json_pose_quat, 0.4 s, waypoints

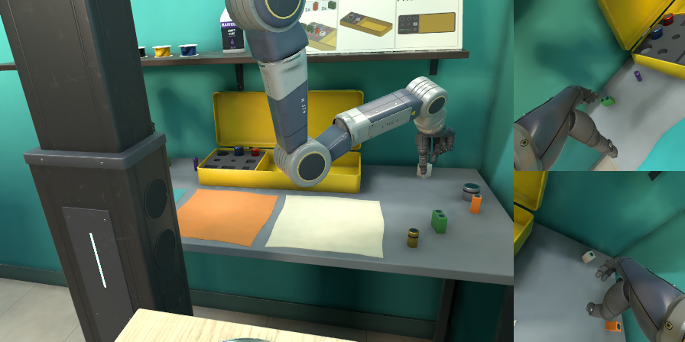R 420 -535 95, 5 -8 -100, 93 -35 8, 54, tips 15 12 124, 24 81 125, 6 81 125, -10 40 66, -21 39 59. L 447 314 117, 0 0 -100, -96 27 0, 96, tips 15 12 123, 21 -106 124, 4 -106 125, -13 -107 122, -28 -104 102. Base. Camera -551 -370 480, 88 27 -39, 26 -96 -6
{"right": {"position": [0.420, -0.535, 0.095], "rotation": [0.046, 0.822, 0.567, 0.000], "gripper": 0.054, "thumb": [0.015, 0.012, 0.124], "index": [0.024, 0.081, 0.125], "middle": [0.006, 0.081, 0.125], "ring": [-0.010, 0.040, 0.066], "little": [-0.021, 0.039, 0.059]}, "left": {"position": [0.447, 0.314, 0.117], "rotation": [0.001, 0.604, -0.797, 0.000], "gripper": 0.096, "thumb": [0.015, 0.012, 0.123], "index": [0.021, -0.106, 0.124], "middle": [0.004, -0.106, 0.125], "ring": [-0.013, -0.107, 0.122], "little": [-0.028, -0.104, 0.102]}, "base": [0.000, 0.000, 0.000]}

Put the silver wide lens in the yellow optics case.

{"right": {"position": [0.423, -0.638, 0.079], "rotation": [0.047, 0.838, 0.544, 0.003], "thumb": [0.015, 0.013, 0.124], "ring": [-0.010, 0.040, 0.065]}, "left": {"position": [0.448, 0.313, 0.117]}}
